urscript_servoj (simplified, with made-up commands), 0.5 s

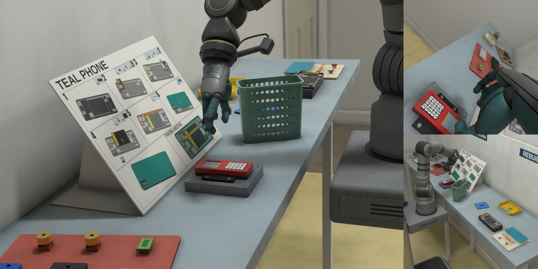R joints -53 3 -31 117 45 54 -91, 353 238 102, -1 0 -100, 1 100 0, 32, tips 13 8 92, 13 70 92, 5 36 62. Torso joints 513. Base. Camera 14 1137 440, 36 -87 -34, -93 -36 -7
servoj([-0.9315, 0.0449, -0.5353, 2.0385, 0.7832, 0.9438, -1.5945])
rq_move(154)
set_thumb([0.013, 0.008, 0.092])
set_index([0.013, 0.070, 0.092])
set_middle([0.005, 0.036, 0.062])
set_torso([0.513])
set_base([0.000, 0.000, 0.0000])

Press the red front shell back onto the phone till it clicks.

halt
